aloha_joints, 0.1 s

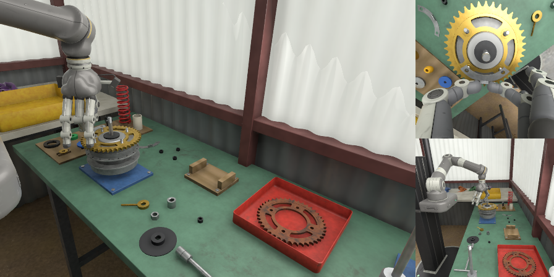R joints -103 63 -93 131 41 89 75, 382 206 901, 0 -1 -100, -61 -79 1, 10, tips 0 -19 158, 30 95 176, 0 15 160, -30 94 177. Torso joints 704. Base. Camera 140 -581 1243, 61 66 -44, 75 -66 5
[-1.792, 1.106, -1.626, 2.294, 0.715, 1.558, 1.304, 0.07, 0.000, -0.019, 0.158, 0.030, 0.095, 0.176, 0.000, 0.015, 0.160, -0.030, 0.094, 0.177, 0.704, 0.000, 0.000, 0.000]

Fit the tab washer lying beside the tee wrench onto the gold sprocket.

[-1.789, 1.114, -1.619, 2.294, 0.725, 1.558, 1.311, 0.00, 0.000, -0.011, 0.154, 0.030, 0.095, 0.176, 0.000, 0.003, 0.154, -0.030, 0.094, 0.177, 0.704, 0.000, 0.000, 0.000]
